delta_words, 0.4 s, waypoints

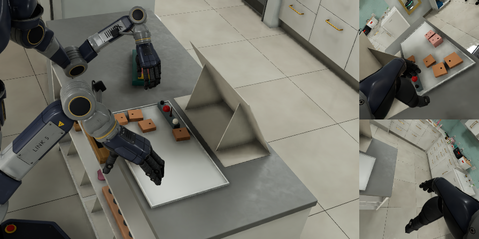R -35 789 779, 0 100 0, 100 0 0, 96, tips 15 -12 123, 21 106 124, 4 106 125, -13 107 122, -28 104 102. L -41 1024 1492, -1 100 1, -43 -1 90, 65, tips 15 -7 124, 21 -87 126, 4 -87 125, -13 -87 122, -27 -90 109. Base. Camera 1151, 6 63 78, 100 -9 0

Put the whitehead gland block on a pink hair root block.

R right 0 tipaway 0 L right 3 down 15 near 88 cw 26t500500500i500501500m500500500r500500500l500501500 B500500500
